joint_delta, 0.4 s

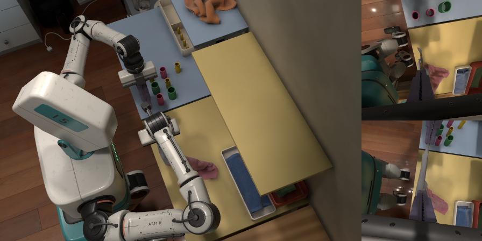R joints 109 23 -83 119 110 -80 9, 307 18 241, 1 25 -97, 100 -1 0, 2. L joints 88 69 -61 131 -63 90 -24, 309 181 243, -1 -37 -93, 100 -1 0, 2. Torso joints 303. Base. Camera 267 -600 1515, 9 46 -88, 93 -35 -9

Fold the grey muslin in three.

R498604529535538453443498 L534369491480477496614498 B500500500
